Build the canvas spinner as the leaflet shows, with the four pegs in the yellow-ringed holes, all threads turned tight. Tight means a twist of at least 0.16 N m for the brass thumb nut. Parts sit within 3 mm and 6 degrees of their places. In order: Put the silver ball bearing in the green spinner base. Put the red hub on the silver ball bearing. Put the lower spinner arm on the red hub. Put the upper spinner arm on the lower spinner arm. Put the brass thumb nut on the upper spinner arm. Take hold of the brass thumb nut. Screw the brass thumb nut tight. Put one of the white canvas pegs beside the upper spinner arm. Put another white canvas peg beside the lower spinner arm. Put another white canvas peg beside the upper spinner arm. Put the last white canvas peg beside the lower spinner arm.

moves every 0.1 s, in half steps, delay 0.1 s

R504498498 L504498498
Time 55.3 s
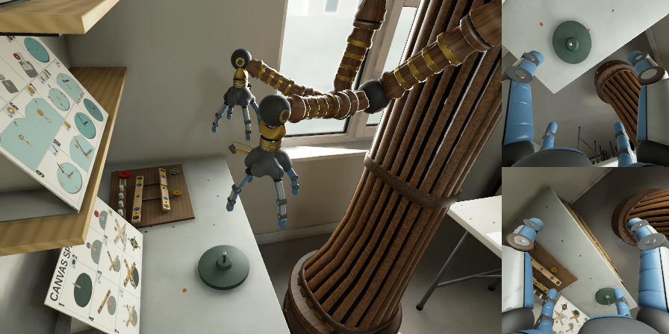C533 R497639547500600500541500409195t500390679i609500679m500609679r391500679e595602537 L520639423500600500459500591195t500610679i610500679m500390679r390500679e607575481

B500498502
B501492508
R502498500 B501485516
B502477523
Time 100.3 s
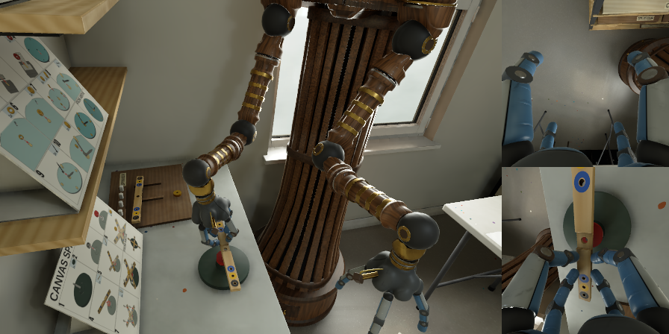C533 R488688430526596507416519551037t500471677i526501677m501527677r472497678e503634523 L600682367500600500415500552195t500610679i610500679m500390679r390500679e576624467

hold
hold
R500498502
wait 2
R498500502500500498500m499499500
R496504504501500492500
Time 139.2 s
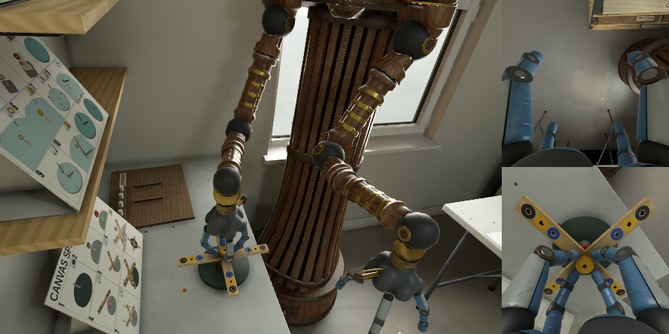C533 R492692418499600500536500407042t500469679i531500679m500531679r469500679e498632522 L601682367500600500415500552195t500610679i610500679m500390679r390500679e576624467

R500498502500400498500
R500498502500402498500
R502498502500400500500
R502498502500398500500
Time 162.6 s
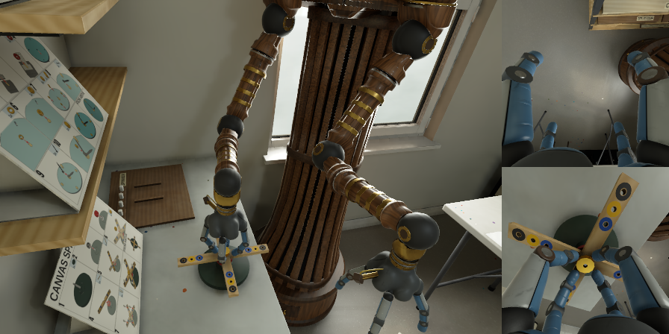C533 R492693418500600500600500500043t500469679i531500679m500531679r469500679e489629523 L601682367500600500415500552195t500610679i610500679m500390679r390500679e576624467

R502498504500400500500
R500498502500398498500
R500498502500412498500
R500498502500452500500
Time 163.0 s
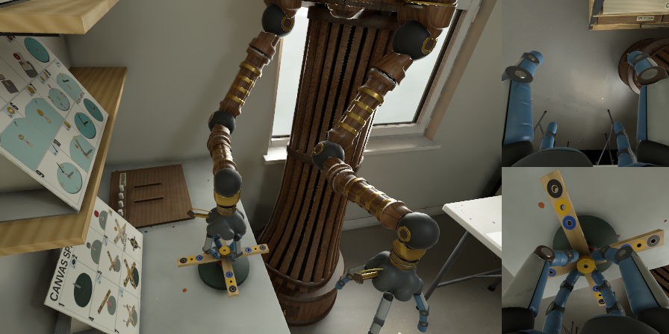C533 R492693418500600500570501571043t500469679i531500679m500531679r469500679e480624522 L600682367500600500415500552195t500610679i610500679m500390679r390500679e576624467

R502498502
hold
hold
R500498502500502500500t500504500i497500500m500497500r504500500
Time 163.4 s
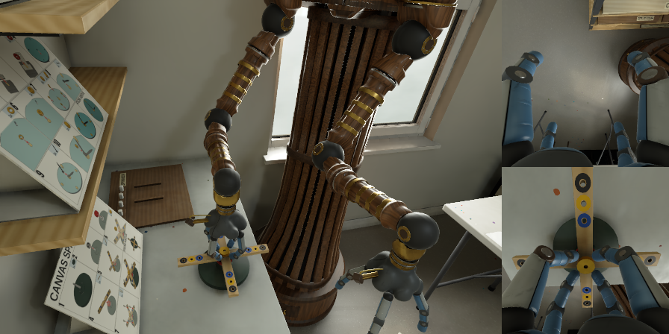C533 R492693418500600500553501585043t500469679i531500679m500531679r469500679e477623522 L600682367500600500415500552195t500610679i610500679m500390679r390500679e576624467

R500498502500504500500t500505500i496500500m500496500r505500500
R502498502500504500500t500505500i496500500m500496500r505500500
R502498502500504500500t500505500i495500500m500495500r505500500
R502496502500506500500t500505500i495500500m500495500r505500500
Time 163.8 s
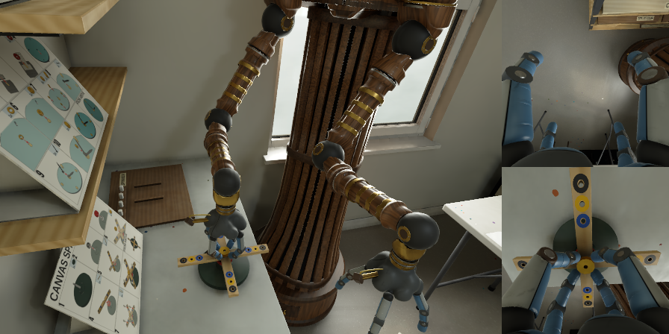C533 R492693418500600500555500583035t500474679i528500679m500528679r473500679e478623522 L600682367500600500415500552195t500610679i610500679m500390679r390500679e576624467

R502496502500512500500t500505500i495500500m500495500r505500500
R502498502500546500500t500502499i499500499m500498499r502500499
R502500502500582500500t500505497i493501496m499493496r507500496
R502500502500596500500t500509495i487501493m499487493r513499493
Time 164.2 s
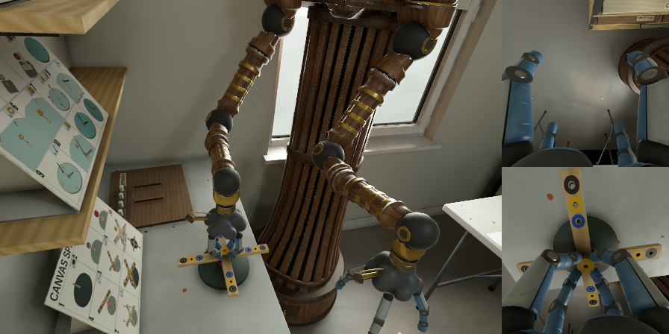C533 R492692418500600500569500572030t500476680i526499680m501526680r475500680e480624522 L600682367500600500415500552195t500610679i610500679m500390679r390500679e576624467

R502498502500600500500t500511494i485501492m499485492r515499492
R502498502500602502500
R502498502500600502500i486501493
R504496502500600502500
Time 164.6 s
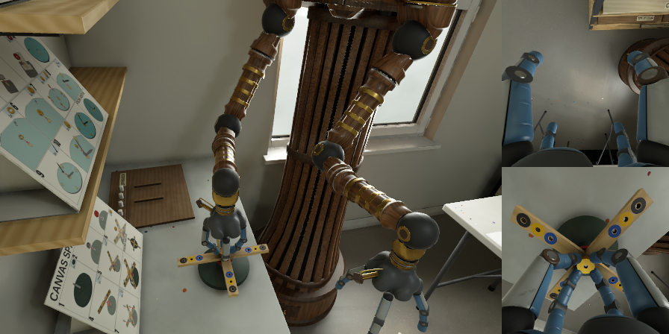C533 R491693418500600500600500504028t500477679i525499678m501525678r477500678e488629523 L600682367500600500415500552195t500610679i610500679m500390679r390500679e576624467

R504496500500600500500
R504496500500600500500
R502496500500600502500e519504491
R504498500500600502500
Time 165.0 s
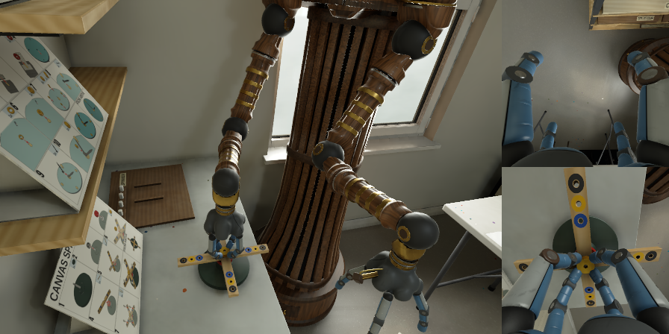C533 R491693418500600500574500433028t500477679i524499678m501524678r477500678e495632522 L600682367500600500415500552195t500610679i610500679m500390679r390500679e576624467

R504496500498600500500
R502496500498600500500
R502496500500600500500
R504496500500600500500
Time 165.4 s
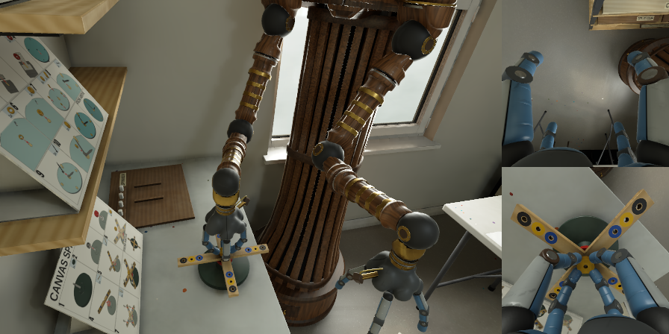C533 R491693418500600500506500400028t500477679i524499678m500524678r477500678e501633522 L600682367500600500415500552195t500610679i610500679m500390679r390500679e576624467

R502496498500598502500
R502496498500580502500
R502496500498562500500m500487494r514500493
R502496500498556500500
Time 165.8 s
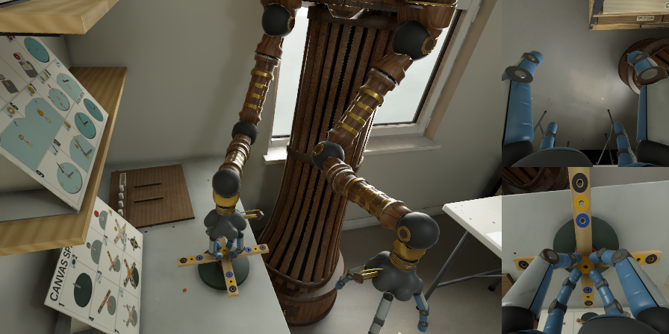C533 R492693418500600501439501421028t500477679i524499678m500524678r477500679e505634521 L600682367500600500415500552195t500610679i610500679m500390679r390500679e576624467

R502496498498556500500e500496494
R502496498498556500500m497487494r514497493
R502496498500552500500
R502496498500540502500i487505494m495486493r514495493
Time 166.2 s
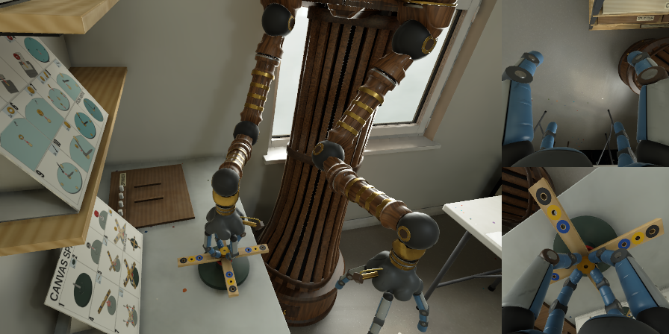C533 R492693419501600500411501453028t500477679i524497678m503525678r477502678e507634521 L600682367500600500415500552195t500610679i610500679m500390679r390500679e576624467

R502496498498526502500
R500496498498520500500i487506494m493486493r514492493
R500498502500492500500
Ri487509493m490486493r513490493
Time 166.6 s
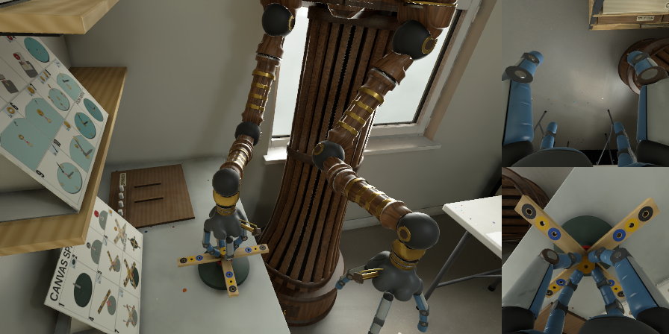C533 R492693419500600501403500475028t500477679i524496678m505525678r477504678e508635521 L601682367500600500415500552195t500610679i610500679m500390679r390500679e576624467

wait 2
R502498502i487508494r514490493
Rt500505498i493504497m496493497r507496497
R502498502500500500500t500499500i500499500m500499500r501500500
Ri501500500m500501500r499500500
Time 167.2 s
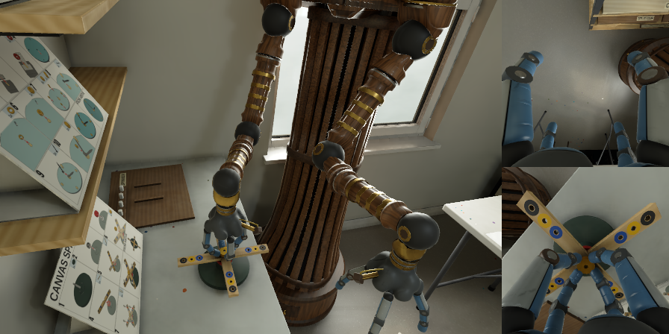C533 R492693418500600501406500467029t500477679i524498678m503525678r476503679e508634521 L601682367500600500415500552195t500610679i610500679m500390679r390500679e576624467

R500498502500500500500t500498500i502500500m500501500r498499500
R500498502500498500500t500498499i502501499m499502499r498499499
R500496502t500497500i503501500m499502500r497499500
R500488502t500494500i506501500m498507500r494499500
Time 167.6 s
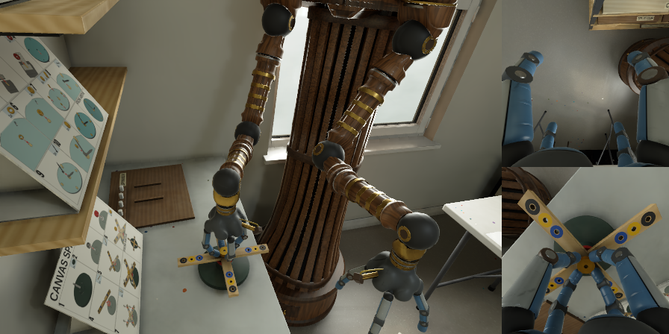C533 R492693419500600501406500466033t500474679i526497678m503527679r474503679e507634521 L601682366500600500415500552195t500610679i610500679m500390679r390500679e576624467

R500476502i505502500m498505500r494498500
R487468513i503502500m498503500r496498500
R462470529500496500500
R438478545500494500500i501501501
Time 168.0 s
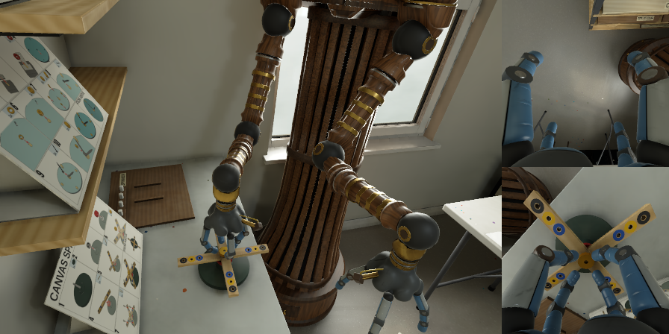C533 R491688419500600501406500466044t500468679i532499678m501532679r469501679e507634521 L601682366500600500415500552195t500610679i610500679m500390679r390500679e576624467

R424488556500494500500
R417494562502492500500
R413496564502492500500
R413498562500492500500
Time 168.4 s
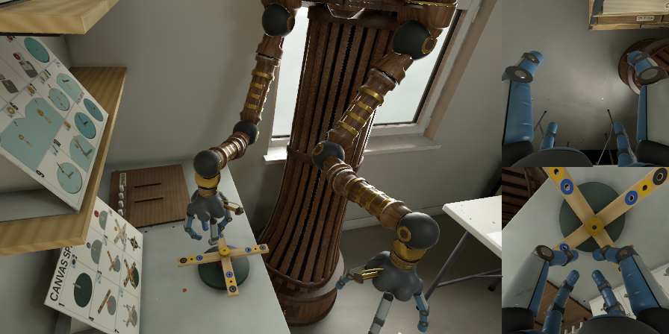C533 R475685431500600500408500460044t500468679i533500679m501532679r468500679e505637528 L601682367500600500415500552195t500610679i610500679m500390679r390500679e576624467

R413500560500492500500
R411500557502492500500
R412498555502492502500
R410498553500494502500
